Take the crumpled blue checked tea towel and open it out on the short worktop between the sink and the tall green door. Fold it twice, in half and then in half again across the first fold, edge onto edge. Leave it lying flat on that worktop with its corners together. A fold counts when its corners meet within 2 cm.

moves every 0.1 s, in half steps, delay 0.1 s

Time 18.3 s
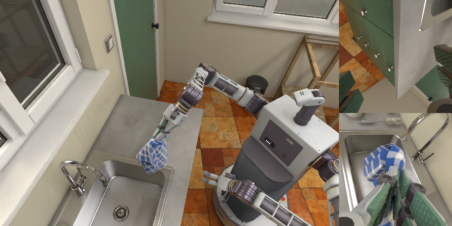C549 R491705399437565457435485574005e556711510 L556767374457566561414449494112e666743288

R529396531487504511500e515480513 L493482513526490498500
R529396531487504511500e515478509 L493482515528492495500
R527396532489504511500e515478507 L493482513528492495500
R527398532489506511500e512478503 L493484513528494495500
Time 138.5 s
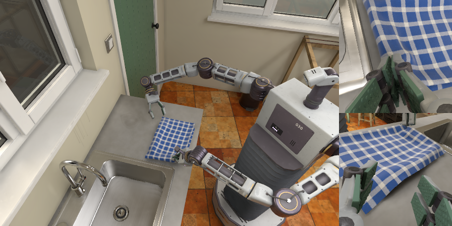C549 R485780491536549420408505462066e564721537 L513785411459582540528469591003e620735331

R494492482502476500500e451532408
R499494490502486500500
hold
hold
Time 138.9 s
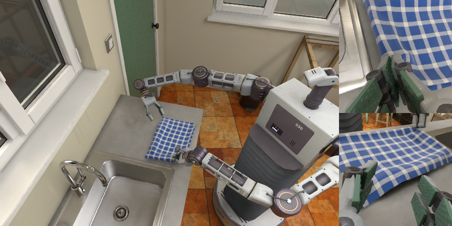C549 R483780489547550427414507449066e555726522 L513785411459582540528469591003e620735331

hold
hold
hold
R508494495
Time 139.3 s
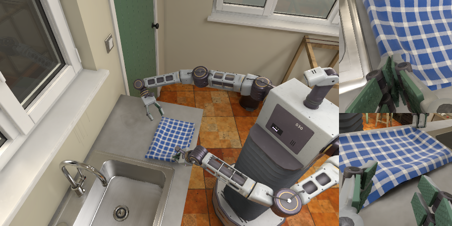C549 R483780489547550427414507449066e555726522 L513785411459582540528470591003e620735331

R510494495
hold
hold
hold
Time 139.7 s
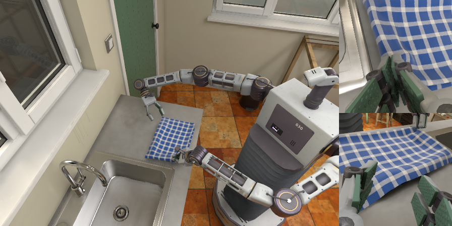C549 R483780489547550427414507449066e555726523 L513785411459582540528470591003e620735331

R506496497500500500481 L504496500500500500537
hold
hold
hold
hold
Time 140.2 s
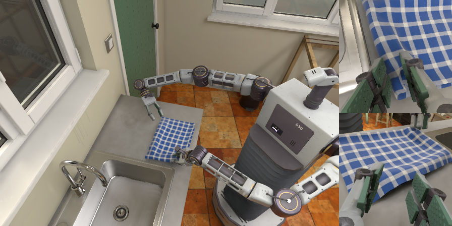C549 R483780488547550427414507449047e555726523 L513785411459582540528469591035e620735331

hold
hold
R508492501506504501500 L507486493
R510488503512508503500 L513470489e503484490
R513482507518512504500 L521452488502498502500
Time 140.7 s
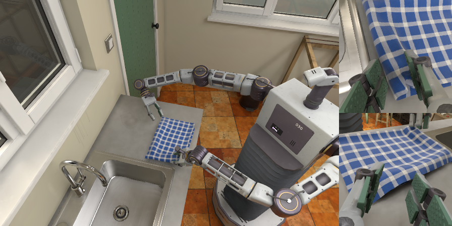C549 R483780488546551428414508450047e556725525 L513784410459582540528469591040e620735331

R515480507520516504500 L527444491504496500500
R517482508522518504500 L537456509510488497500
R515482509522518504500 L543466530516482497500
R513484509522518504500 L547482548520478496500
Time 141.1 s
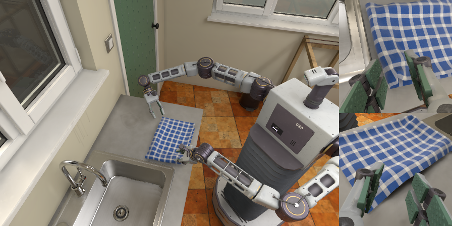C549 R486777490537563432408512462047e564719537 L519774410458581541523466591040e623731325

R513484511522516504500 L545490556522474496500e508516495
R515486509522516504500 L546496560524474496500e502516502
R515490509525516506500 L546498558524474496500
R517492508525516506500 L544498558524474496500
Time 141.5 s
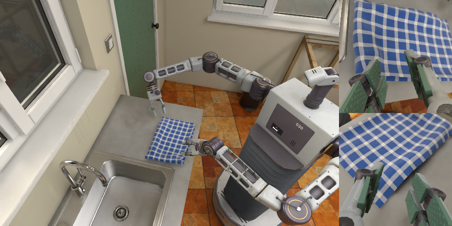C549 R488774492526575439404514476047e572716546 L528772421452575545506452587040e625734323

R517494508522518504500 L544498560524474496500
R517498508522518504500 L542500562524474496500
R517502508522516504500 L542504564524474494500
R517504508522516504500 L540508567522474494500e496544539
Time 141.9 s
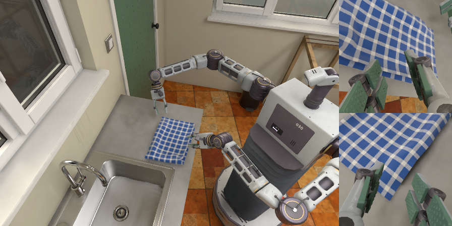C549 R491774494516586451401513492047e579715552 L536773434445569547487437577040e626741325

R517504508524516504500 L539510569522474496500e496546545
R519506506524516504500 L539512575524474496500e497554555
R519508508522516504500 L537516575524472496500e502562564
R519508508522516504500 L535520577522472496500e505562572
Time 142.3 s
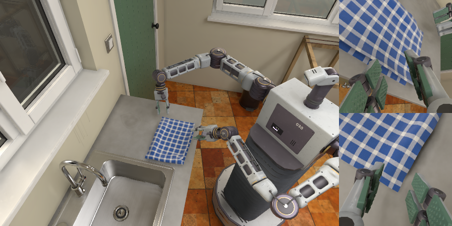C549 R494776496508594466401511506047e583715555 L544775450438563547471426561040e625752334

R519508508524518504500 L535520577522474496500e507558576
R521510506524518504500 L535520577522474496500e511556579
R519510506522516504500 L533520577522474498500e516552581
R517506506520514504500 L530514565520478498500
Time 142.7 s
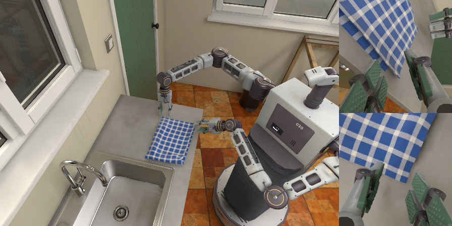C549 R497778498501598482402505521047e586715556 L551780467431558543458419541040e627765350

R515504507516510502500 L525512550516484499500
R508500503508506501500 L515506529508490499500
R504498500
hold
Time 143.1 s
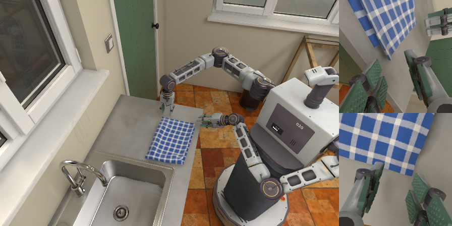C549 R500780500498600493404500529047e587715557 L556784478426554540453416526040e630772362

hold
hold
hold
hold
R502498502 L502498500
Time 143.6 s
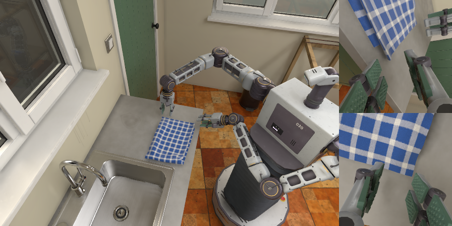C549 R500780500498600493404500529047e587715557 L556784478426554540453416526040e630772362

R502498502502500500500
hold
hold
Le492492499
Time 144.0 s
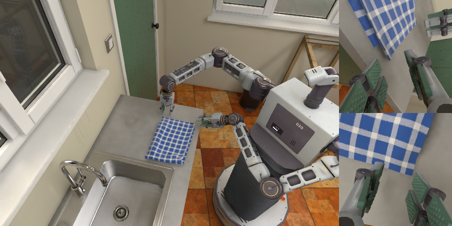C549 R499780500498600494404500529047e587715557 L555784478426554540453416526040e630772362

Le486482495
Le481476494
Le479472492
Le479472492
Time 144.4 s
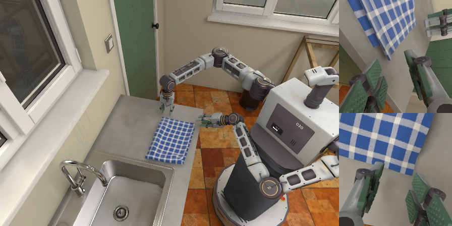C549 R500780500498600494404500529047e587715557 L556784478426554540453416526040e628769361

R502498500 L502496500502502496496
R504500498 L498494500505504487500
R504504498 L494494499508508479500
R504506498 L490492497512510473500
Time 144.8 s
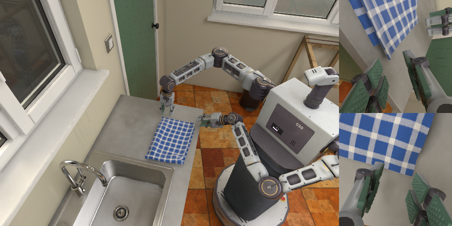C549 R500781500498600494404500529047e587715557 L555783478430558543448418525036e625765360

R502506500 L488492497511512469500
R502506498 L490490497513512467500e484476498
R502506498 L490488499513512467500e482472498
R504506498 L490488499513512467500e486480505
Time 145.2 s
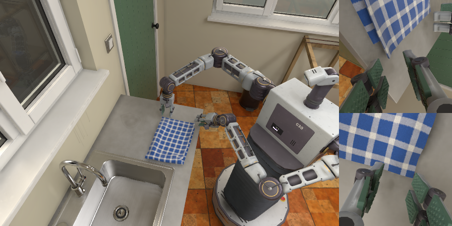C549 R499783500498600494404500529047e586715556 L552782478449567554432430523036e624763358

R504506500 L490488499513512467500
R504506500 L490488499513512467500
R502508500 L490488499513512469500
R502508498 L492490499513512469500
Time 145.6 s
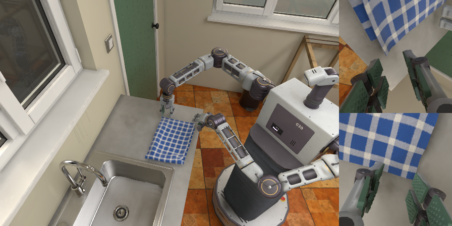C549 R500785500498600494404500529047e586716556 L549780478472572564419447524036e621760360

R504508498 L492494501513512469500
R504512498 L493506507510510475500e491488535
R504514500 L495516513506506483500e488480525
R502514500 L499522514503502492500e487478515
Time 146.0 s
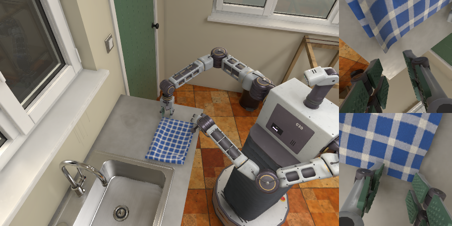C549 R500789499498600494404500529047e586716556 L546781479492570571411463527036e620758366

R502512500 L501524514e489480509
R504508498 L501520512e493486509
R504504500 L503512508e495490509
R504506500498500500500 L502504504
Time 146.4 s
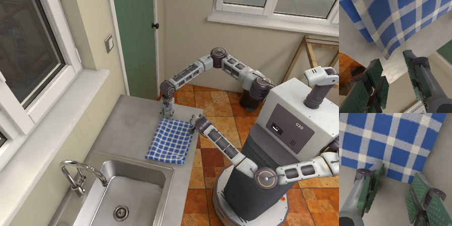C549 R499791499498600494404500529047e585716556 L546786482494569572410465527036e618755367

hold
hold
R504504500500500500490 L502498498500500500464
R504504500500500498490
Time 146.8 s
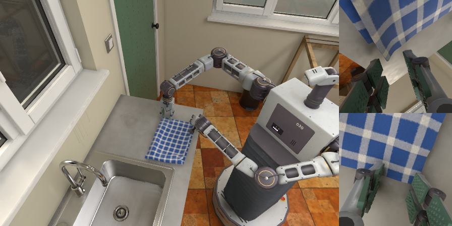C549 R499791499497600493404499529047e586716556 L546787483494569572411464527036e618754368

R504504500500500498490
R506504499500500498490
R506504499498500500490
R506504499498500498490 L504498502
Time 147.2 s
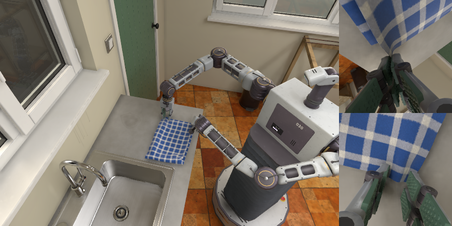C549 R499791499497600494404499529028e585716556 L546787482494569572410464527002e618754368

R504502500500500498490
R504502500500500498490 L504500504
R504502500500500500490 L504502504
R504502500500500500494 L504502504
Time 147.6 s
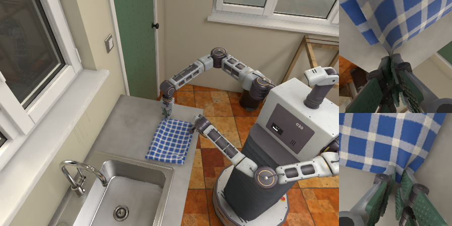C549 R499791499498600493404500528009e585716556 L546787483494569572411464527002e618754368

R502500500500500500495 L504502502
R500500500 L506502501
R498502502 L506504501
hold
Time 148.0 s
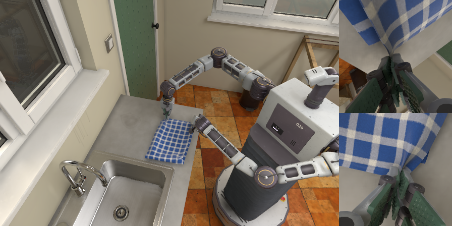C549 R500791499499600493404501528002e585716556 L545788484493569572411463527002e618754369

hold
L506504501
hold
hold
L506504499
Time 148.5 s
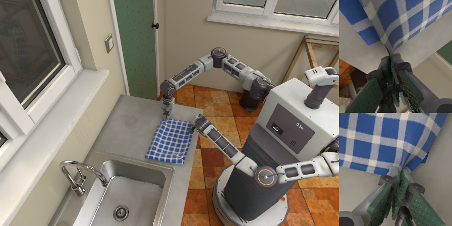C549 R500791499499600493404501528002e585716556 L545788484493569572411463526002e618754369

L506506501
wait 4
L506504501
hold
L506504501
L506504501
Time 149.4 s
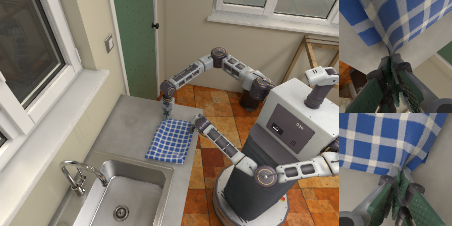C549 R500791499499600493404501528002e585716556 L545788485493569572411463527002e618755370

hold
L506504501
L506506501
hold
hold
hold
hold
hold
L506506501
hold
hold
hold
hold
hold
hold
hold
L506506501
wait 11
R502492498500502502500 L504494498
R501478492 L503482492498500496500
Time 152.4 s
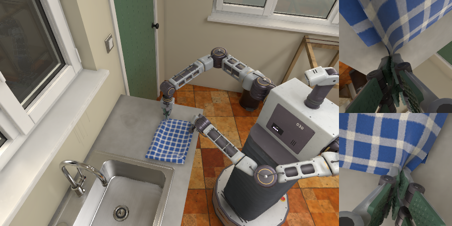C549 R500791499499600493404501528002e585716556 L545788485493569572411463526002e618754370

R500460478502502502500 L500464480
R497444464504502502500 L497448466498502496500
R493436450 L493442450
R486436441504500500500 L489440443
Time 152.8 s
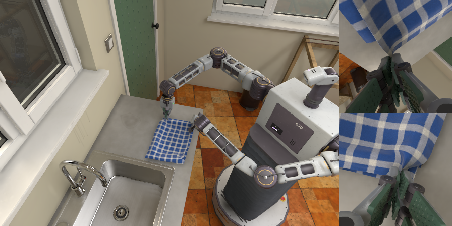C549 R500785495498600494404500529002e584715555 L544782481495570571410465527002e617752368

R484436437506500499500 L486440439500500496500
R482438439506500499500 L484440441
R482436439504500500500 L485440443e490468475
R485438443504500500500 L487442445498500498500
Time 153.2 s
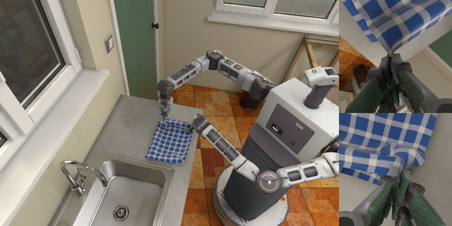C549 R496772482499600498404500529002e575715548 L540770469496570571410467527002e616748360

R487446451504500500500 L492450453
R492458463 L495460464500500496500
R498476480 L498478480
R499488494
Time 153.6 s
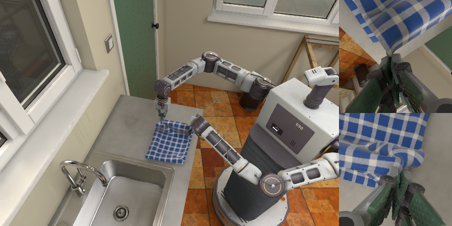C549 R493762472500600500404500529002e567713541 L537759458497571571409468527002e614743355

hold
R502496500
hold
hold
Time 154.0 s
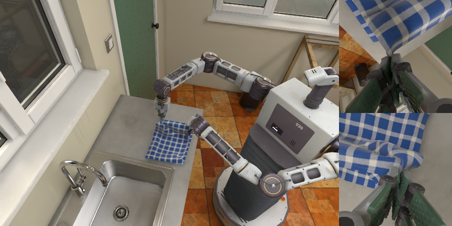C549 R493761471500600500404500529002e567713540 L537759458497571571409469527002e614742355

hold
hold
hold
hold
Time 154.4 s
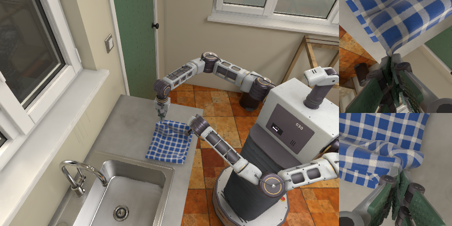C549 R493761471500600500404500529002e567713540 L537758458497571571409469527002e614742355

hold
hold
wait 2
R501482488498498502500 L500482482502502500500
R500466474496496502500 L494464462506504497500
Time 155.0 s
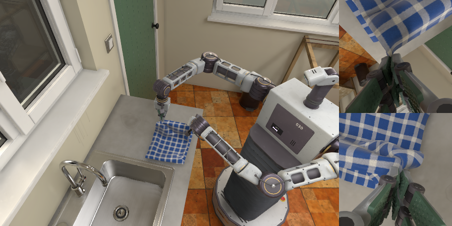C549 R493761471500600500404500529002e567713540 L537758457497571571409469527002e614742355

R500454462494494503500 L491448447508504495500
R500448456492492503500e482482476 L488442439510504495500
R500444454492492503500e479482474 L486438435510504495500
R500442456490492503500 L484436435510502495500
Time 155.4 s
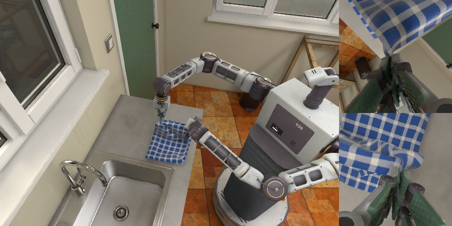C549 R492752463498600495403499524002e564711537 L534748446501566575409469528002e614740351

R502448458488490501500 L484436437510502495500
R506452461488486501500 L486438437510504495500
R513458465486484501500 L486440435510504495500
R519464466482480502500 L486440435510504495500
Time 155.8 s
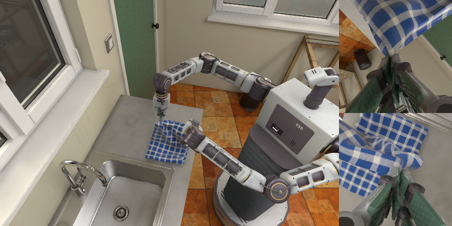C549 R492741454498599487401500516002e561708533 L530734432505560580409471528002e614735347

R523472472480478502500 L486442435509504493500
R528478477478474500500 L486442437509502493500
R532482479478472500500 L486444441509502493500
R532484481478474500500 L487448443509504493500
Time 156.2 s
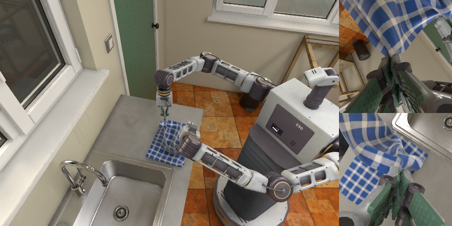C549 R497736448501596472400501498002e562709535 L526722418510554584408473528002e613727347

R529486485480478500500 L490458453508504495500
R521490490486484499500 L495468466506502495500
R514494495492490499500 L500480482
hold
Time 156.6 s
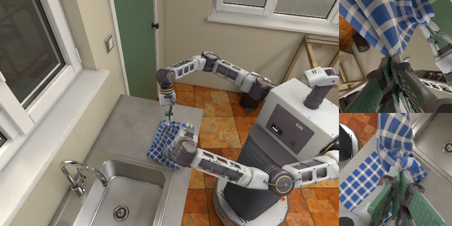C549 R502734445506592461401500483002e565710538 L523714408514548586407476529002e611718349

R502496500500500500500
L506498499
hold
R504496498
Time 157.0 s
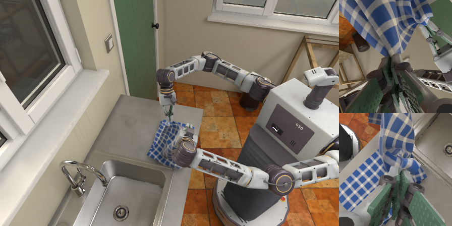C549 R502734445507592460402500482002e565710538 L523714408514549586407476529002e611718349

L508498497
R504496498
R504496498
hold
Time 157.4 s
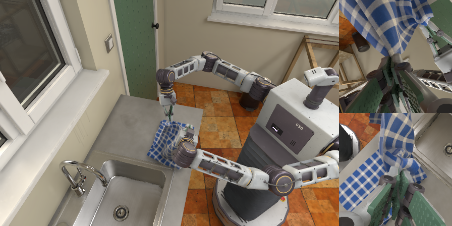C549 R502734445507592460402500483002e565710538 L523714408514549586407476529002e611718349

hold
hold
hold
hold
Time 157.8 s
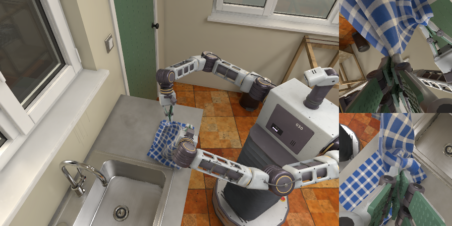C549 R502734445507592460402500483002e565710538 L523714408514549586407476529002e611718349

hold
hold
hold
hold
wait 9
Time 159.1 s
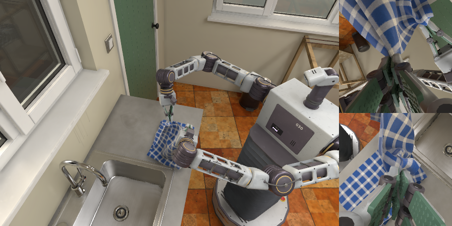C549 R502734445507592460402500483002e565710538 L523714408514549586407476529002e611718349

hold
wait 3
R504496500500500500540
R504496500500500500540
R504496500500500500540
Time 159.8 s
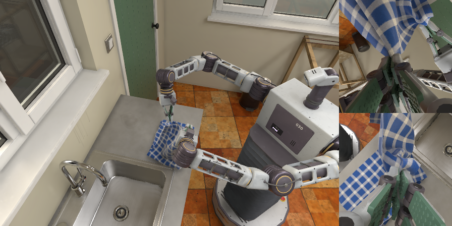C549 R502734445507592460402500483005e565710538 L523714408514549586407476529002e611718349

R504496500500500500540
R504496498500500502524
hold
R503496508500502500500
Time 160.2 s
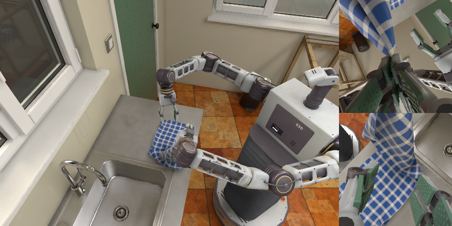C549 R502734445507592460402500483060e565710538 L523714408514549586407476529002e611718349

R503498528502504500500
R500502548504508500500
R500510562504512500500
R503524570506512501500
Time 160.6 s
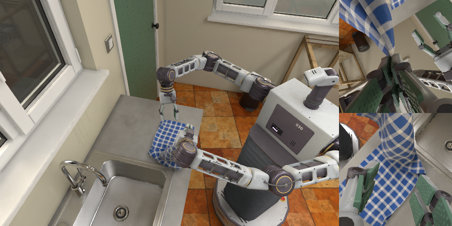C549 R502735450505592461401500486060e568711541 L523714408514549586407476529002e611718349

R503540574508514501500
R503554572508514499500 L506496499
R503564570508514499500
R502570568508514499500
